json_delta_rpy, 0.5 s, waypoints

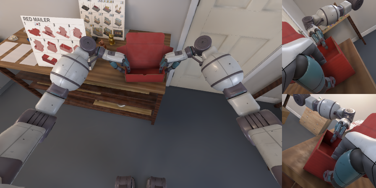R 734 -128 821, 0 36 -93, -3 93 36, 0, tips 22 47 151, 24 71 154, 9 57 79. L 731 115 820, 3 -39 -92, 2 92 -39, 0, tips 23 -46 151, 25 -73 154, 9 -58 78. Base. Camera 210 2 1345, 54 2 -84, 3 -100 0

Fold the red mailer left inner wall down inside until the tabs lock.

{"right": {"position": {"x": 1.3, "y": 1.0, "z": -5.1}, "rotation": {"roll": 0.4, "pitch": 0.5, "yaw": 0.0}, "thumb": {"thumb_x": 3.0, "thumb_y": 21.3, "thumb_z": -8.6}, "index": {"index_x": 3.7, "index_y": -21.8, "index_z": -9.4}, "middle": {"middle_x": 0.0, "middle_y": -1.0, "middle_z": 0.3}}, "left": {"position": {"x": -0.6, "y": -0.7, "z": -1.7}, "rotation": {"roll": 0.7, "pitch": 1.6, "yaw": 0.0}, "thumb": {"thumb_x": -1.1, "thumb_y": -3.2, "thumb_z": -0.6}, "index": {"index_x": 0.7, "index_y": 5.0, "index_z": -1.3}, "middle": {"middle_x": 0.1, "middle_y": 2.2, "middle_z": 1.4}}, "base": {"forward": -0.1, "left": 0.0, "turn_left": 0.0}}
